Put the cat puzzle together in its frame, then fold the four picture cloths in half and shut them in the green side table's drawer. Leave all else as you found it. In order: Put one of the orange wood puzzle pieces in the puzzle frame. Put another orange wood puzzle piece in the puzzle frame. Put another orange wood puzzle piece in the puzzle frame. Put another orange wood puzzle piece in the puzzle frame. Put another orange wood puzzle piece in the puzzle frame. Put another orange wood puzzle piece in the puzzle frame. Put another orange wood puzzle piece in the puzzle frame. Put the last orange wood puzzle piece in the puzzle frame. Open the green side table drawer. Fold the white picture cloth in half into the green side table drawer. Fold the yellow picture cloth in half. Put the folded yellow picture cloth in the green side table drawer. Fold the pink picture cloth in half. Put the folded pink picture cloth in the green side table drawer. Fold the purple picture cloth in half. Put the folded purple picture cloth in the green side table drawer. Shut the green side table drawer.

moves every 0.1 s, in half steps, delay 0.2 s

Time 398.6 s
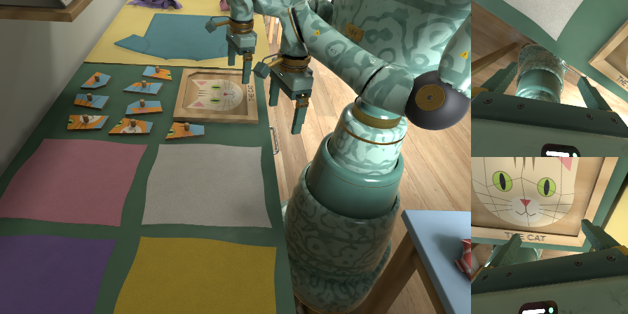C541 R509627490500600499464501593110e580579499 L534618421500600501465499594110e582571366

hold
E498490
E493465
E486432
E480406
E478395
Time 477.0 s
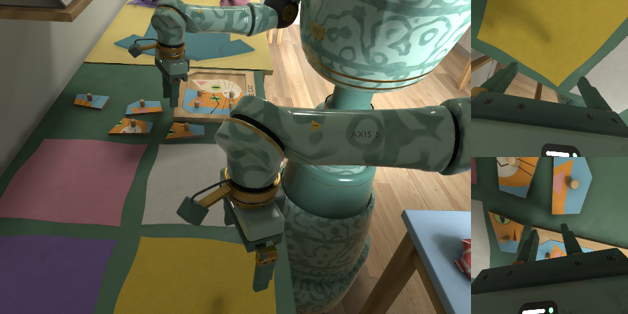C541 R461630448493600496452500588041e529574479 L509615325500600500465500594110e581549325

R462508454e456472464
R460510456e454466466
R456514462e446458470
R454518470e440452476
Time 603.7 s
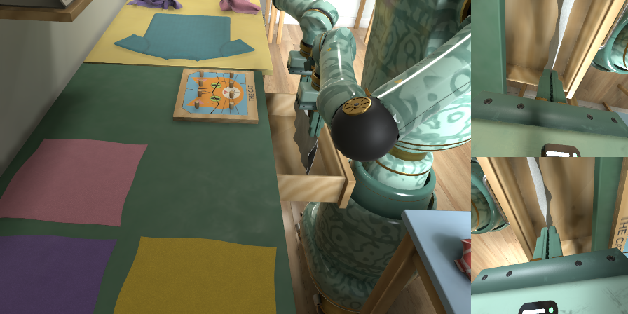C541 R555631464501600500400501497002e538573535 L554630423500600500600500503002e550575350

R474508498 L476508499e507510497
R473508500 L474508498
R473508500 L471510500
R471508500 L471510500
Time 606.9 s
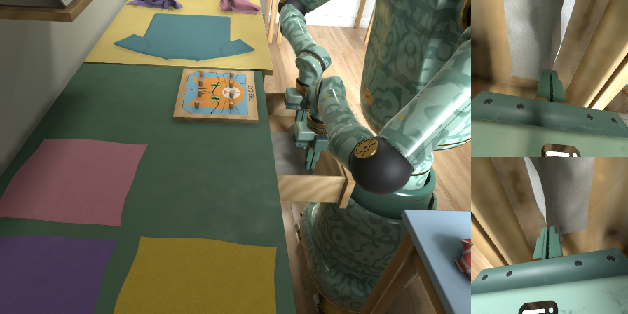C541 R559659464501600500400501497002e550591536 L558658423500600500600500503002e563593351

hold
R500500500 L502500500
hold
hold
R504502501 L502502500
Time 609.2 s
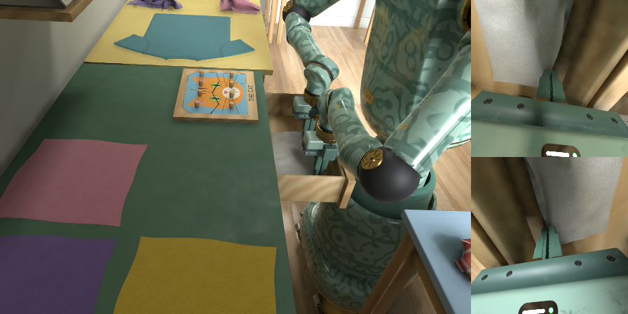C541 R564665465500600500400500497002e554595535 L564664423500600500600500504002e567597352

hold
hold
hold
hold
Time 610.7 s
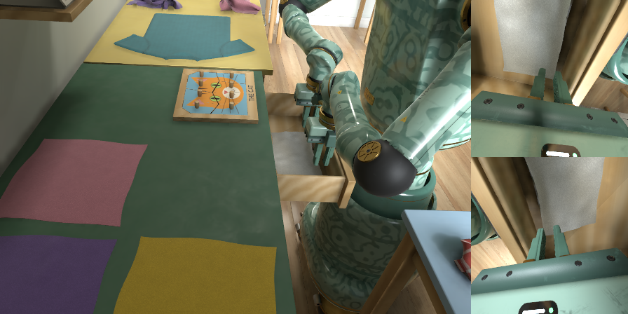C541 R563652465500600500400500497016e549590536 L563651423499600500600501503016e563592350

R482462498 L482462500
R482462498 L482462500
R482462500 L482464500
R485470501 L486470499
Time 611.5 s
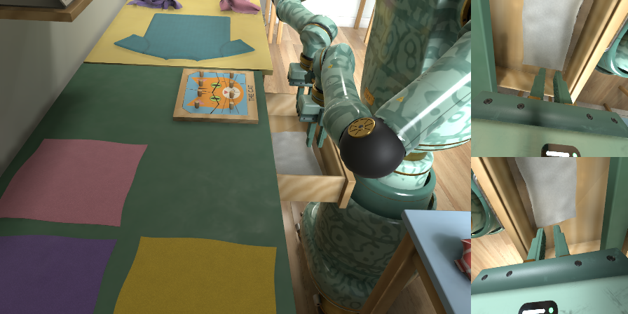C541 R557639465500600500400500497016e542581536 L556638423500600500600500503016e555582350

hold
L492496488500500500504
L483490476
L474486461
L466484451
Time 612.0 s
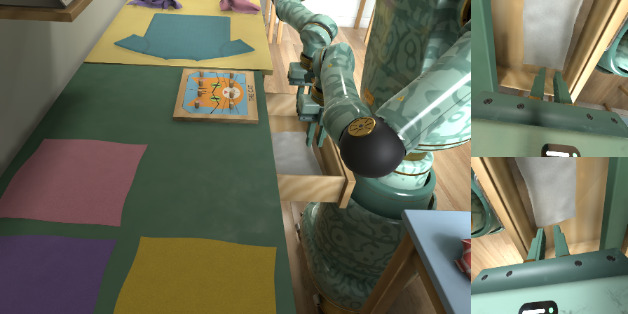C541 R557639465500600500400500497016e542581535 L555637421500600500600500503020e556581348

L463482447
L463480447500500500504
L463480447
L463482447e525482462
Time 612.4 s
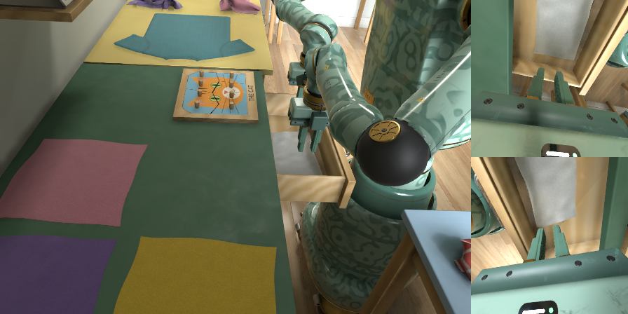C541 R557639465500600500400500497016e542581536 L547633410499600500600500503024e560575337

L463486447
L461492446
L458496448500502500500
L456500447500502502506
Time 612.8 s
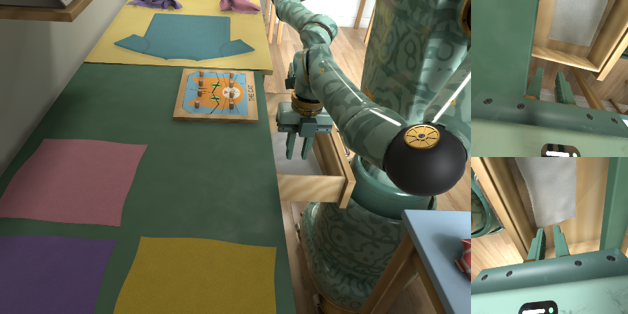C541 R557639465500600500400500497016e542581536 L538630397500600500600500503024e566571330

L456502447500502502500
L458502448
L458500450500502500497
L458500448
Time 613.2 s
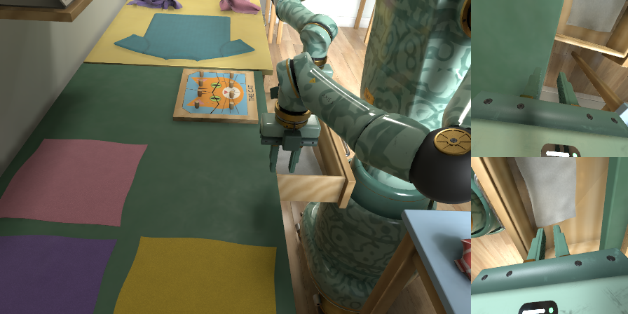C541 R557639465500600500400500497016e542581535 L528630385499600500600501501030e570569325

L458500448500502502500
L458502450
L456500447498502500500
L456500447
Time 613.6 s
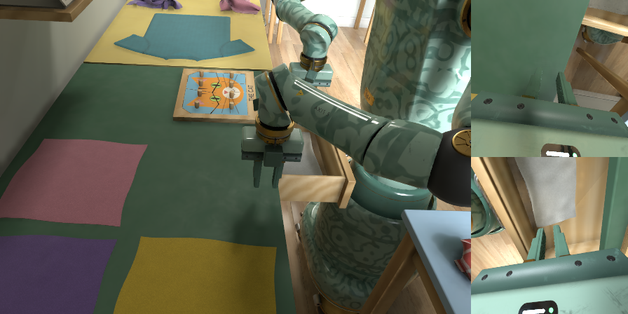C541 R557639465500600500400500497016e542581535 L518631373499600501600501500027e572568324

L458500448500502502505
L458500450500502502500
L458500448500502502497
L456500449500502502500
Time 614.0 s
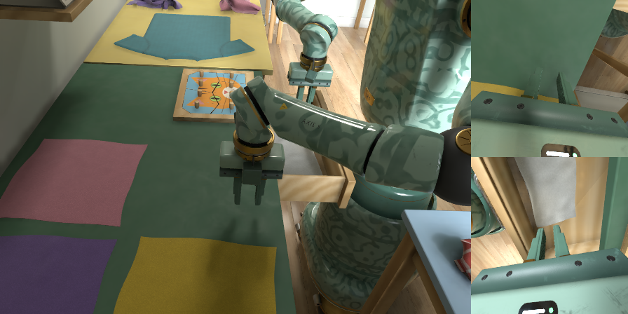C541 R557639465500600500400500497016e542581535 L509631361500600500600500498032e571567324

L456500449
L458502450500502502500
L462512451
L467522454
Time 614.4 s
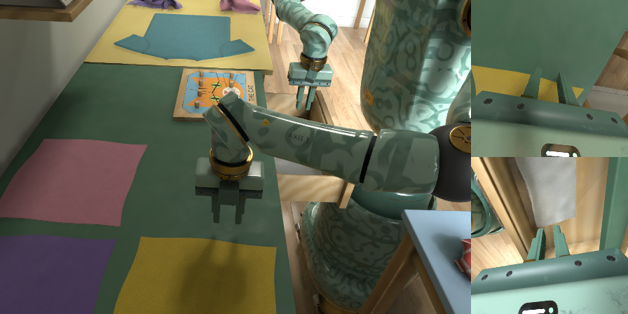C541 R557639465500600500400500497016e542581535 L500631351499600501600501497029e568568326

L474524461
L483520474
L492510488
L498502498498500500500
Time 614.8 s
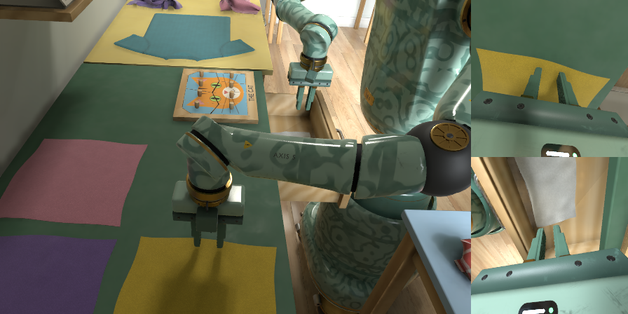C541 R557639465500600500400500497016e542581535 L493636341499600501600501496029e565570330

hold
hold
hold
L500500500
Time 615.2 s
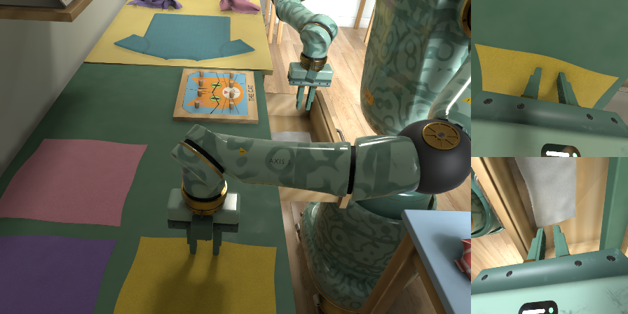C541 R557639465500600500400500497016e542581535 L493637341499600500600501496029e564570330

L500502500
L502504500
L502504500
hold
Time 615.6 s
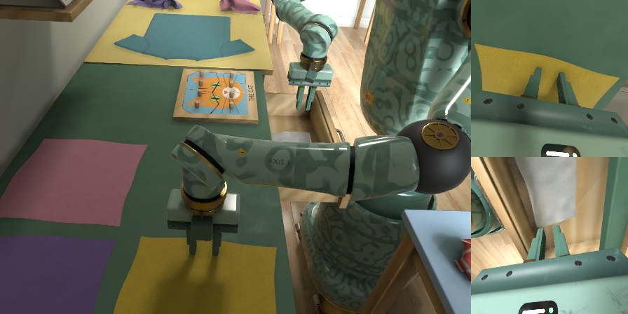C541 R557639465500600500400500497016e542581535 L493638341499600500600501496029e564570331

L500502500
L500504500
L502504502
L501504506
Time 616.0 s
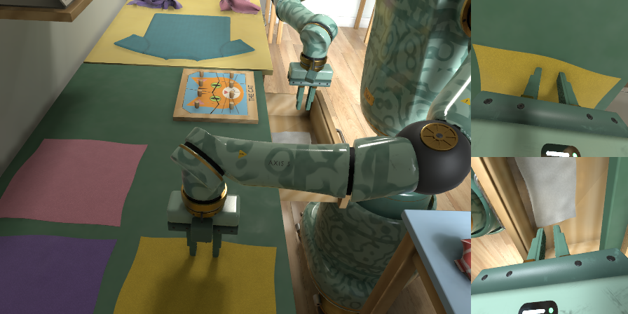C541 R557639465500600500400500497016e542581535 L493638341499600500600501496029e564570331

L502504511
L502504521
L503504525
L501504531
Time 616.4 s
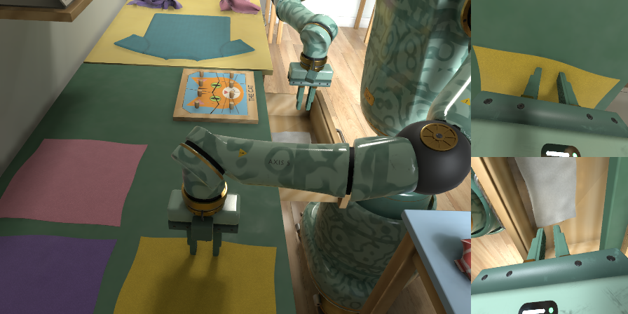C541 R557639464500600500400500497016e542581535 L493638342499600500600501496029e564570331

L502504535
L502504537
L502504537
L502502535
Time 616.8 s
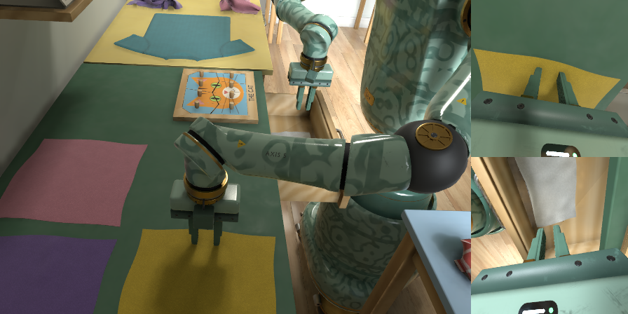C541 R557639465500600500400500497016e542581535 L493638350499600500600501496029e563571332

L502502535
L501502531
L502504527
L502504517
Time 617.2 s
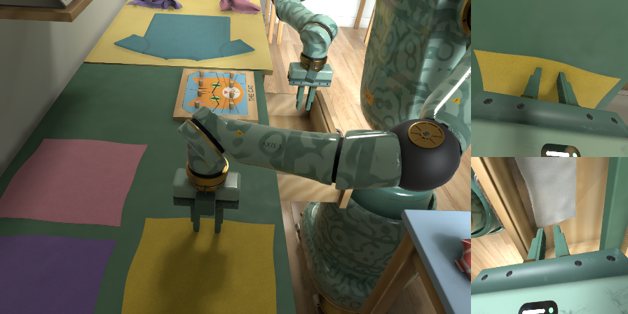C541 R557639465500600500400500497016e542581535 L493638355499600500600501496029e562572334

hold
L501504504
hold
L501504506
L501502513
L502502519
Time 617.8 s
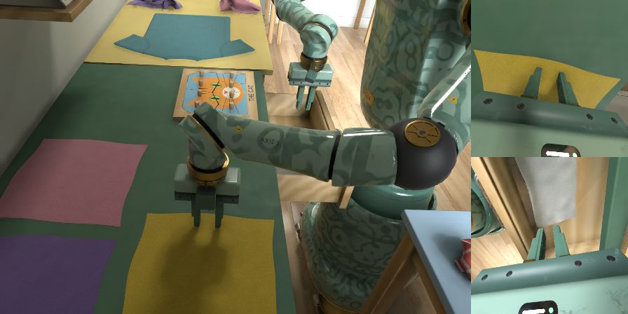C541 R557639465500600500400500497016e542581535 L493638357499600500600501496029e561572334

L502504527
L502504535
L502504539
L502502539
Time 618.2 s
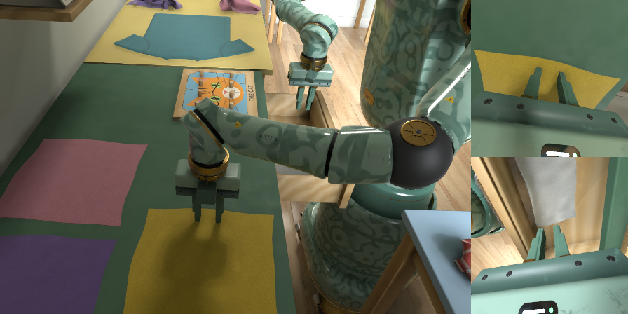C541 R557639465500600500400500497016e542581535 L493638362499600500600501496029e560572335

L504502540
L504502540
L502502539
L502502537
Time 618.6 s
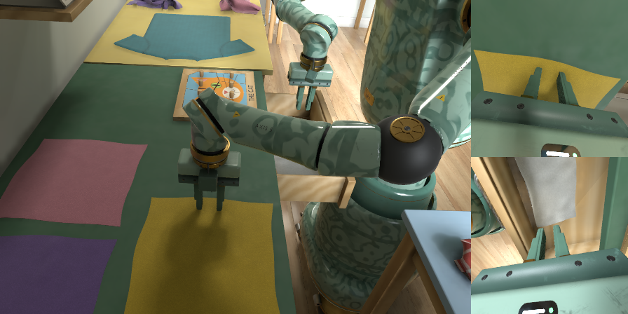C541 R557639465500600500400500497016e542581535 L494638370499600500600501496029e558573338

L502502539
L502502537
L502502537
L504502540
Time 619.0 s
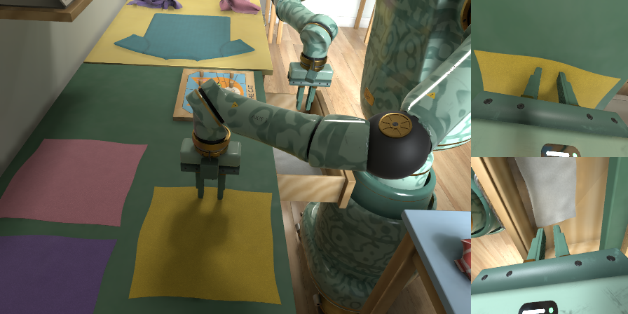C541 R557639465500600500400500497016e542581535 L494638378499600500600501496029e556574341

L504502538500500502500
L502504537
L502504537
L504504540
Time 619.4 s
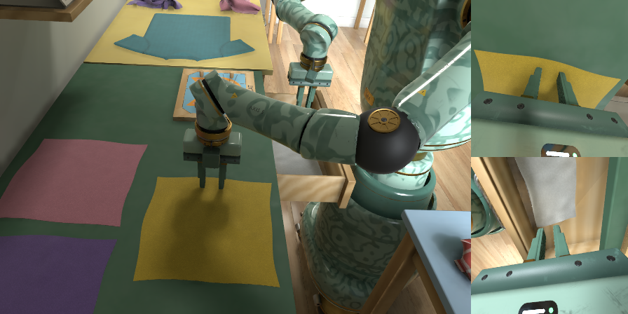C541 R557639465500600500400500497016e542581535 L494638386499600499600501496029e554574345

L504504540
L502504539
L502504537
L504502538502500500500
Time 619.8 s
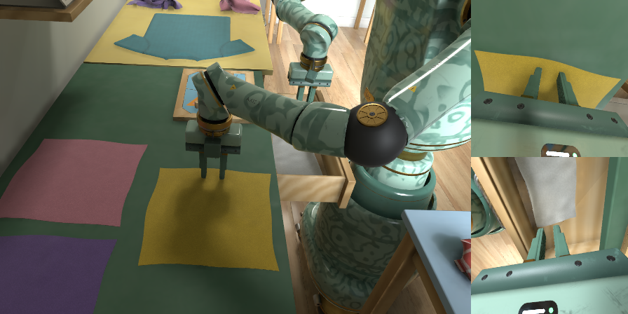C541 R557639465500600500400500497016e542581535 L494638392499600499600501496029e552575349

L504502540
L502504537
L502504537
L502502539
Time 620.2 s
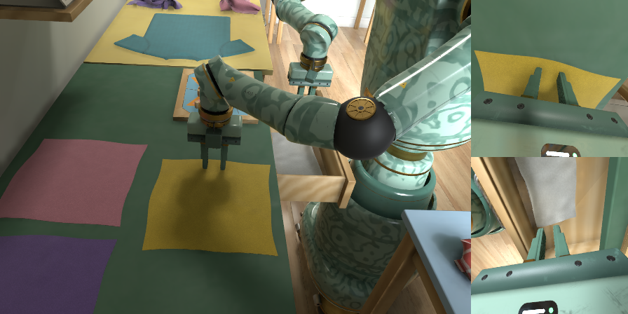C541 R557639465500600500400500497016e542581535 L494638400499600500600501496029e550575353

L504502540
L504502538
L502502537
L502502537
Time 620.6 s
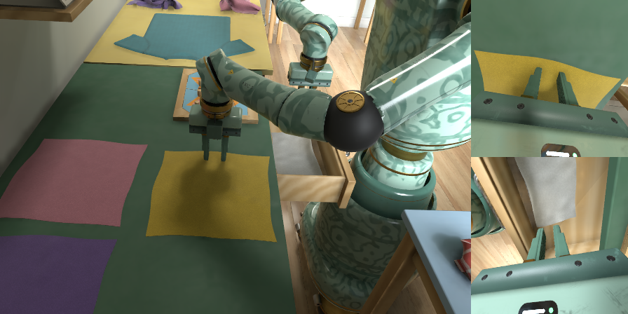C541 R557639465500600500400500497016e542581535 L495638408499600500600501496029e547576358

L502502537
L502504537
L502504537
L504504538
